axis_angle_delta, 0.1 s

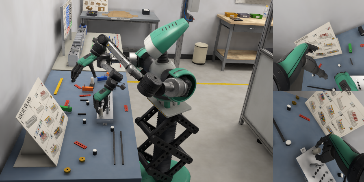R 473 54 75, 0 1 -100, 98 18 1, 12, tips 7 28 124, 23 65 125, 6 45 69, -10 42 62, -22 41 56. L 569 54 302, 0 0 -100, -100 0 0, 96, tips 15 12 123, 21 -106 124, 4 -106 125, -13 -107 122, -28 -104 102. Base. Camera 925 1389 897, -40 -80 -44, -91 42 7

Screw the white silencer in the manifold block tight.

right position: 0.0 0.0 0.0; gripper: 0.1; thumb: -0.6 0.8 -0.1; index: 0.6 -0.8 -0.1; middle: 0.0 0.0 -0.1; ring: 0.0 0.0 -0.1; little: 0.0 0.0 0.0
left position: 0.0 0.0 0.0; rotation: -0.34 -0.93 0.14 0.1
